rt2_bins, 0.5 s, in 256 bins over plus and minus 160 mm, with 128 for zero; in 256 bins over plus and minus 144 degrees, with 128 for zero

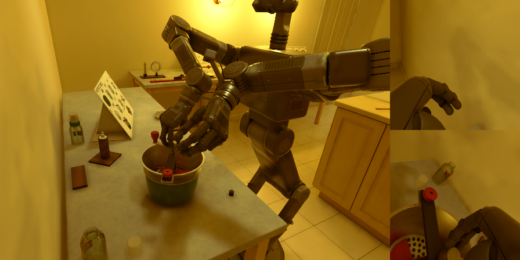R 449 67 200, 4 -10 -99, 93 37 0, 17, tips 15 29 124, 24 59 125, 6 63 125, -10 43 56, -22 42 51. L 526 295 332, 74 -20 -64, -26 -97 0, 44, tips 15 -17 124, 23 -77 126, 6 -76 125, -10 -40 66, -22 -40 60. Base. Camera 722 721 584, -43 -80 -43, -89 45 5

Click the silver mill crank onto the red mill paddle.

0 128 128 124 128 128 128 249 128 125 129 128 130 129 128 130 129 128 128 128 128 128 128 128 128 128 128 128 128 138 128 128 128 128 128 128 128 128 128 128 128 128 128 128 128 128 128 128
